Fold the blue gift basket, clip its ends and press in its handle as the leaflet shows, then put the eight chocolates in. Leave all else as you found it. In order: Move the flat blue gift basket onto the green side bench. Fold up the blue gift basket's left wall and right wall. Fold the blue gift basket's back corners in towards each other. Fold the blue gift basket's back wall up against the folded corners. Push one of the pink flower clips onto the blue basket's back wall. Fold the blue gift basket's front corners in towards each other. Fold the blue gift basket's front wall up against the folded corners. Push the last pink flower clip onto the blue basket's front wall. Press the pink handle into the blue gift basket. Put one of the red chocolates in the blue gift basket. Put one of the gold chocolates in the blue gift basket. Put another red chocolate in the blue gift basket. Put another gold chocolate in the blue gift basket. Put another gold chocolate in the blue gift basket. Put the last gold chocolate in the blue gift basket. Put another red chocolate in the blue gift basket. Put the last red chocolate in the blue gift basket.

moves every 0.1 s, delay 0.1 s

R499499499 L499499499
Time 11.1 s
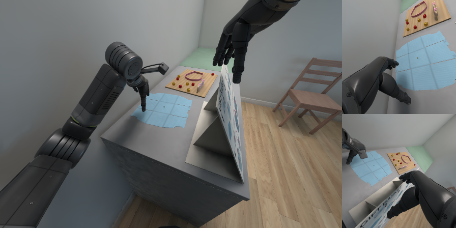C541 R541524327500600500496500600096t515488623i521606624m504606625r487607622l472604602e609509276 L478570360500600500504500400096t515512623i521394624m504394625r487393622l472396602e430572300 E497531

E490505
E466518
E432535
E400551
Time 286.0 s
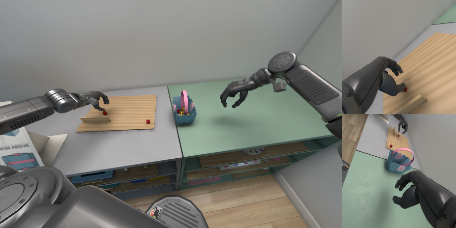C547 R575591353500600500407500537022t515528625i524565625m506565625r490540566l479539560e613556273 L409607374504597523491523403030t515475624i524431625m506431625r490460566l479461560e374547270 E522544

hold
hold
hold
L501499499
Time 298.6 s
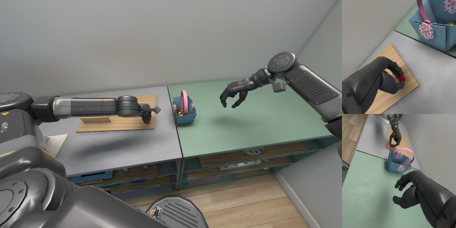C547 R575591353500600500407500537022t515528625i524565625m506565625r490540566l479539560e612557273 L473616356501600502490502401015t514469624i524439626m506439625r490460562l479460556e393555311 E522544

L528456505528497492500t502490498m500504499r500500497l500500498e514498515
L537459508528497492500t502489497i499508498m500504498l500500498
L543464509528497492500t502488497r500499497l500500498
L547471508528497491500m500504498l500499498
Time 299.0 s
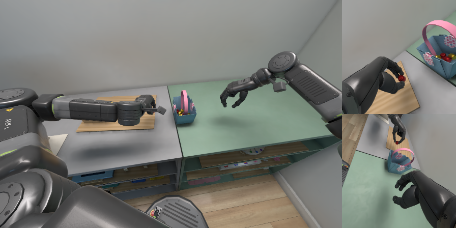C547 R575591353500600500407500537022t515528625i524565625m506565625r490540566l479539560e613556274 L483599359511592538497538408014t514469624i524439626m506440625r490460559l479460554e398554316 E522544

L550477509529497491500i498508497r500499498
L551485512529497491500t503488497r500499499e561520533
L552495516528497492500e565522527
L545507515522498494500e555523518
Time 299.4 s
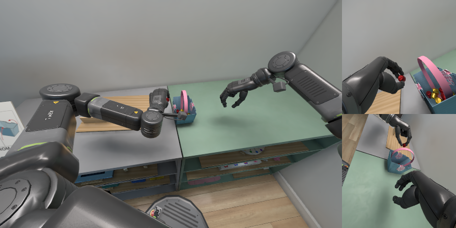C547 R574591353500600500407500537022t515528625i524565625m506565625r490540566l479539560e612556273 L502589365519569570507570429014t514469624i524440626m506440625r490459557l478459552e419560330 E522544

L530518511512499497500r499499499l500499499e537520509
L516524509503502502500e516511503
L509527508497507509500
L507526508493511515500
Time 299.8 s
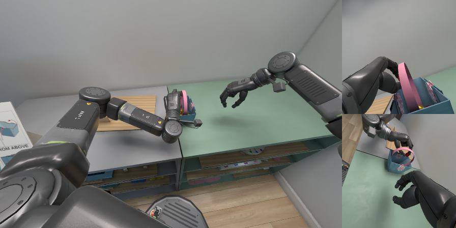C547 R574591353500600500407500537022t515528625i524565625m506565625r490540566l479539560e612556273 L515593370521552583513582445014t515468624i524439626m506440625r490458556l478458551e435567334 E522544

L507522508492513518500
L508517507492513519500
L509512504491512520500e497480502
L508508501491511520500e498479502
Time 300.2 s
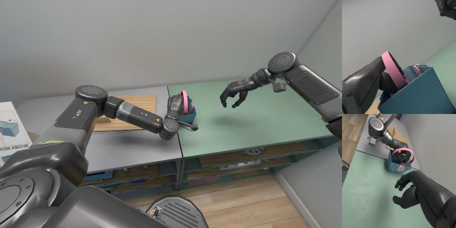C547 R574591353500600500407500537022t515528625i524565625m506565625r490540566l479539560e612557273 L519605374520565574483576438014t515468624i524439626m506440625r490458556l478458551e432564334 E522544

L506506498491512519500e498478501
L504508497490512518500e497481500
L503509496491511517500e500481501
L502510496492509516500
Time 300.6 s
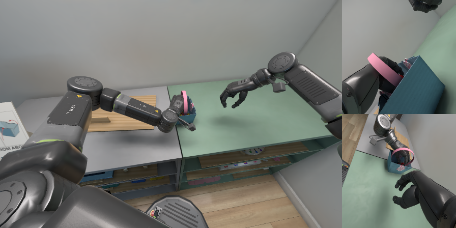C547 R574591353500600500407500537022t515528625i524565625m506565625r490540566l479539560e612557273 L521609374512576564457562434014t515468624i524439626m506440625r490458556l478458551e431556335 E522544

L501510496493507514500
L500507497495504510500t501494499i499505499m500502500
Lt500501500i500501500m500501500
Li500499500m500499500
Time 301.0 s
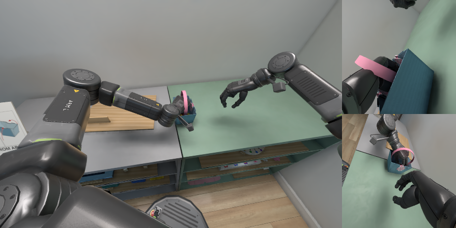C547 R574591353500600500407500537022t515528625i524565625m506565625r490540566l479539560e612557273 L522614372501584554437543435014t515469625i524439626m506440625r490458556l478458551e433551335 E522544

Lt500501500i500498500m500498500
Lt500501500i500497500m500497500
Lt500502500i500497500m500497500
Lt500503500i500497500m500497500
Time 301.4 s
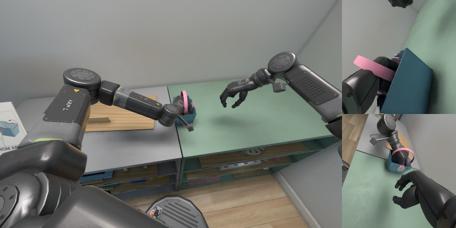C547 R574591353500600500407500537022t515528625i524565625m506565625r490540566l479539560e612557273 L522614372501584554437542435018t514471625i525437626m506438625r490458556l478458551e433551335 E522544

Li500497500r500501502l500501501
Lt501501500m500498500r500501506l501502505
Li499499499l501503505
Li499500499l500501504
